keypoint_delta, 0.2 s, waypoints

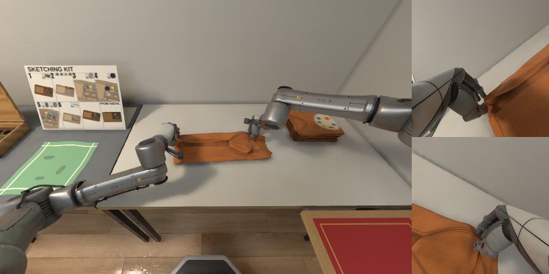R 218 541 530, -9 100 2, 17 0 99, 11, tips 17 38 133, 24 67 135, 6 64 134, -11 62 132. L -139 523 488, 4 90 44, -8 44 -90, 15, tips 16 -35 134, 25 -67 135, 7 -67 135, -11 -66 132. Base. Head 0 46. Camera 560, 0 72 69, 100 0 0

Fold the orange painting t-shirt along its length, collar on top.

R500502500500501494501501503t499498501i500500500m500501501r500500500 L500500500500502496501498504t500501500i500500500m500499500r500499500 B500500500
